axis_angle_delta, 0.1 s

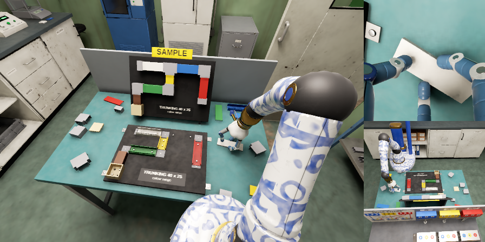R 488 -9 882, 4 22 -98, -18 -96 -22, 38, tips 0 -27 146, 24 13 146, -24 14 146. Base. Camera 17 161 1553, 65 8 -76, 12 -99 0

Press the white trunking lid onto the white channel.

gripper: 2.2; thumb: 0.0 0.6 0.0; index: -0.6 -0.3 0.0; middle: 0.7 -0.4 0.0
base: 0.0 0.0 0.0
